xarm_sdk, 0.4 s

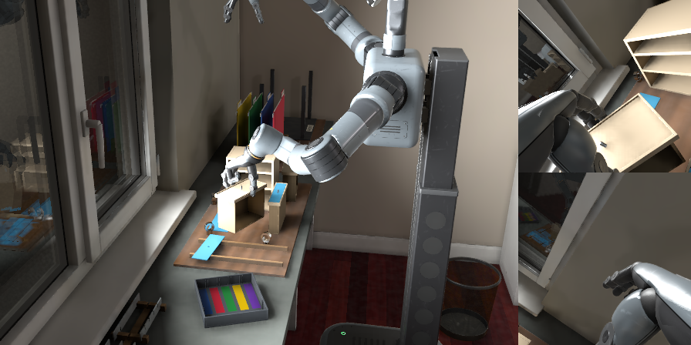R 554 -247 647, 0 0 -100, 100 0 0, 96, tips 17 -13 122, 29 106 123, 6 107 125, -18 107 121. L 485 120 179, 0 -1 -100, -90 44 -1, 70, tips 16 -4 124, 28 -91 125, 6 -91 124, -13 -42 56. Base. Camera 99 1905 967, 17 -91 -37, -98 -18 1
right.set_servo_cartesian([553.9, -247.1, 647.4, -180.0, 0.0, 90.0])
right.set_gripper_position(850)
right.move_thumb(16.8, -12.7, 121.9)
right.move_index(29.1, 106.0, 123.5)
right.move_middle(5.6, 107.0, 124.6)
right.move_ring(-18.0, 106.8, 121.1)
left.set_servo_cartesian([484.9, 120.3, 179.3, -179.6, -0.2, -116.2])
left.set_gripper_position(624)
left.move_thumb(15.6, -4.0, 124.1)
left.move_index(27.6, -90.7, 124.9)
left.move_middle(5.6, -91.1, 124.4)
left.move_ring(-13.5, -42.2, 56.5)
base.move(0.0, 0.0, 0.0)

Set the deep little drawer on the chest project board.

right.set_servo_cartesian([553.4, -247.9, 647.5, -180.0, 0.0, 90.0])
left.set_servo_cartesian([462.7, 192.0, 189.1, -179.6, 0.0, -142.0])
left.set_gripper_position(492)
left.move_thumb(20.1, -43.8, 118.1)
left.move_index(26.1, -70.5, 124.1)
left.move_middle(5.6, -70.6, 121.4)
left.move_ring(-13.5, -43.2, 56.4)
base.move(0.1, 0.0, 0.0)
